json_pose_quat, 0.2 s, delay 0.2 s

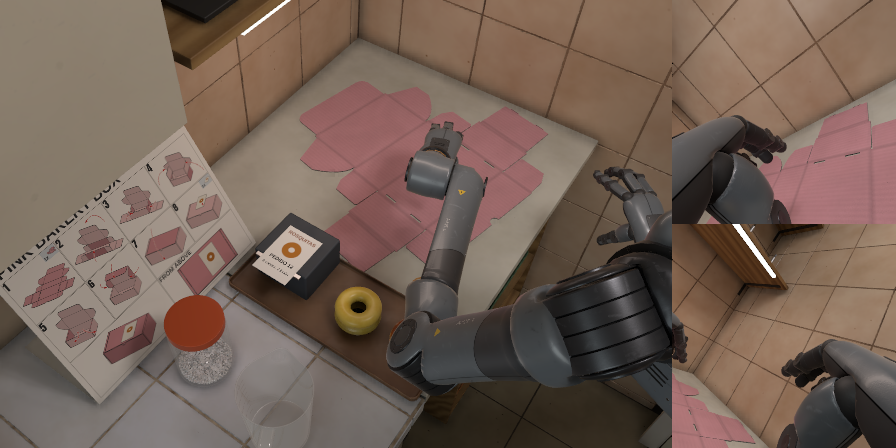R 350 -182 1057, 76 -14 -64, 58 -30 75, 96, tips 17 -13 122, 29 106 123, 6 107 125, -18 107 121. L 619 -42 1001, 24 -30 -92, -65 65 -38, 96, tips 17 13 122, 29 -106 123, 6 -107 125, -18 -107 121. Base. Camera -93 639 1995, 54 -32 -78, -51 -86 1
{"right": {"position": [0.350, -0.182, 1.057], "rotation": [0.298, 0.748, 0.511, 0.303], "gripper": 0.096, "thumb": [0.017, -0.013, 0.122], "index": [0.029, 0.106, 0.123], "middle": [0.006, 0.107, 0.125], "ring": [-0.018, 0.107, 0.121]}, "left": {"position": [0.619, -0.042, 1.001], "rotation": [0.057, -0.371, 0.908, -0.187], "gripper": 0.096, "thumb": [0.017, 0.013, 0.122], "index": [0.029, -0.106, 0.123], "middle": [0.006, -0.107, 0.125], "ring": [-0.018, -0.107, 0.121]}, "base": [0.000, 0.000, 0.000]}

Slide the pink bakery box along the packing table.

{"right": {"index": [0.029, 0.106, 0.124]}, "left": {"position": [0.615, -0.023, 0.978], "rotation": [0.043, -0.395, 0.900, -0.176]}, "base": [0.000, 0.000, -0.001]}
